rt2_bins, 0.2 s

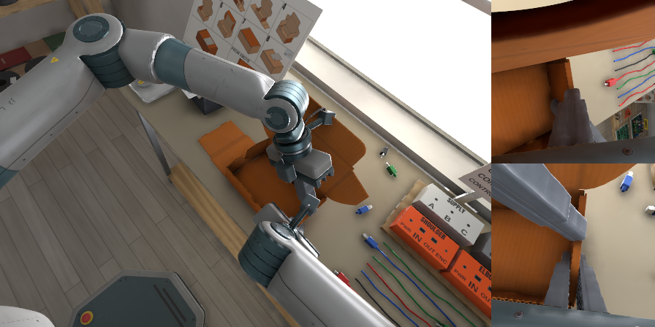R 616 -104 26, 56 -2 -83, -4 -100 0, 9. L 644 -98 81, 1 -58 -82, -4 -82 57, 0. Base. Camera 389 -88 601, 37 29 -88, 74 -67 9

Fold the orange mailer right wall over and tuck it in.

0 127 130 133 128 127 128 203 128 128 128 128 128 128 255 128 128 128
